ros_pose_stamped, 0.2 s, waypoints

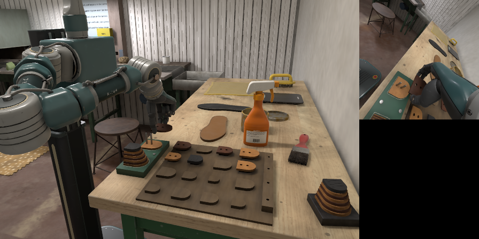R 356 -10 993, 1 0 -100, -13 99 -1, 53, tips 15 14 125, 24 81 125, 6 81 125, -10 41 57, -22 41 52. Camera 781 -703 1314, -42 84 -35, 90 44 -3
pose: {position: {x: 0.3563, y: -0.0097, z: 0.9930}, orientation: {x: -0.066, y: 0.998, z: -0.002, w: 0.006}}
gripper: {position: 0.0525}
thumb: {thumb_x: 0.0153, thumb_y: 0.0135, thumb_z: 0.1247}
index: {index_x: 0.0238, index_y: 0.0812, index_z: 0.1253}
middle: {middle_x: 0.0064, middle_y: 0.0808, middle_z: 0.1253}
ring: {ring_x: -0.0098, ring_y: 0.0411, ring_z: 0.0569}
little: {little_x: -0.0216, little_y: 0.0409, little_z: 0.0521}

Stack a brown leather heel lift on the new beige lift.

pose: {position: {x: 0.3251, y: -0.0207, z: 0.9859}, orientation: {x: -0.067, y: 0.998, z: -0.003, w: 0.003}}
gripper: {position: 0.0376}
thumb: {thumb_x: 0.0161, thumb_y: 0.0255, thumb_z: 0.1236}
index: {index_x: 0.0228, index_y: 0.0760, index_z: 0.1248}
middle: {middle_x: 0.0062, middle_y: 0.0744, middle_z: 0.1243}
ring: {ring_x: -0.0106, ring_y: 0.0418, ring_z: 0.0564}
little: {little_x: -0.0212, little_y: 0.0407, little_z: 0.0523}
